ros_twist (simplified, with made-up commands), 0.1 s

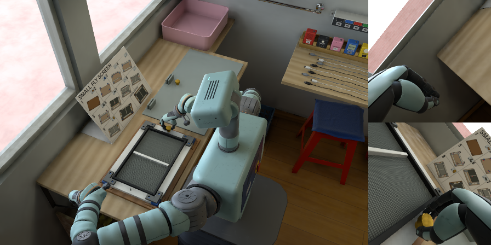R 400 -298 62, 2 1 -100, 96 29 2, 21, tips 12 22 104, 18 55 106, 3 56 105. L 518 250 127, 9 0 -100, -100 1 -9, 0, tips 12 -35 104, 18 -42 105, 4 -41 105. Base. Camera -140 699 1384, 28 -60 -75, -91 -42 0

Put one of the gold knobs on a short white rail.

right_twist: {linear: {x: 0.000, y: 0.000, z: 0.000}, angular: {x: -0.01, y: -0.02, z: -1.65}}
right_gripper: {position: 0.005}
right_thumb: {thumb_x: 0.000, thumb_y: 0.000, thumb_z: 0.000}
right_index: {index_x: 0.000, index_y: 0.000, index_z: 0.000}
right_middle: {middle_x: 0.000, middle_y: 0.000, middle_z: 0.000}
left_twist: {linear: {x: 0.000, y: 0.000, z: 0.000}, angular: {x: 0.00, y: 0.00, z: 0.00}}
left_gripper: {position: 0.000}
left_thumb: {thumb_x: 0.000, thumb_y: 0.000, thumb_z: 0.000}
left_index: {index_x: 0.000, index_y: 0.000, index_z: 0.000}
left_middle: {middle_x: 0.000, middle_y: 0.000, middle_z: 0.000}
cmd_vel: {linear: {x: 0.000, y: 0.000}, angular: {z: 0.00}}
